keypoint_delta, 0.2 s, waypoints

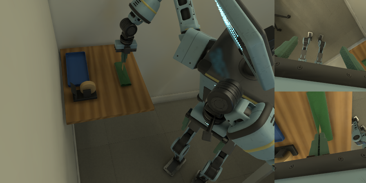R 4 836 974, -6 100 -2, 96 7 26, 1. L 264 627 378, 0 100 0, -76 0 64, 110. Base. Camera 963, 7 74 66, 100 -10 0

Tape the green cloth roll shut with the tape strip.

R518520517516501504508499502 L500500500 B500500500
